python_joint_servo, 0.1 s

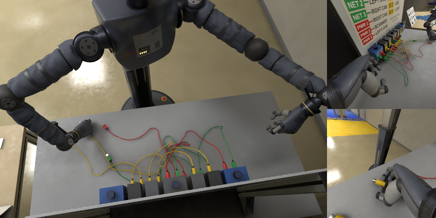R joints 45 84 -110 95 120 -57 -112, 111 -438 -3, -40 -12 -91, -27 96 -1, 4, tips 18 32 106, 19 59 107, 6 44 74, -10 40 65, -21 39 59. L joints 73 30 -35 34 89 -103 -47, 620 291 297, -41 -25 -88, -52 86 0, 16, tips 17 -25 106, 17 -69 107, 7 -44 74, -10 -40 66, -22 -40 59. Torso joints 852. Base. Camera 666 -243 1108, -35 21 -91, 49 87 1
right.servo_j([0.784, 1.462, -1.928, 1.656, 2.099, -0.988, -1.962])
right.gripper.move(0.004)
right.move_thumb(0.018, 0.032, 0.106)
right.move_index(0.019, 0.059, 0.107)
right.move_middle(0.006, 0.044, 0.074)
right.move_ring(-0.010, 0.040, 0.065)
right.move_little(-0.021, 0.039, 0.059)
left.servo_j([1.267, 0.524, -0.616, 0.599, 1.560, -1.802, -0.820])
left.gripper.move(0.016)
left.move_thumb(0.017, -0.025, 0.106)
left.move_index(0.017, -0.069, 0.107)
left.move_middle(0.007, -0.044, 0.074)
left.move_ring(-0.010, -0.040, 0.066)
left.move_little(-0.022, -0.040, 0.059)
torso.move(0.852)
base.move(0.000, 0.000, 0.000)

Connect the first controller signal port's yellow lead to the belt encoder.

right.servo_j([0.784, 1.462, -1.928, 1.656, 2.098, -0.988, -1.961])
right.gripper.move(0.000)
right.move_thumb(0.018, 0.038, 0.103)
right.move_index(0.020, 0.052, 0.104)
right.move_middle(0.006, 0.044, 0.071)
right.move_ring(-0.010, 0.040, 0.063)
right.move_little(-0.021, 0.039, 0.056)
left.move_index(0.017, -0.068, 0.107)
left.move_little(-0.021, -0.040, 0.058)
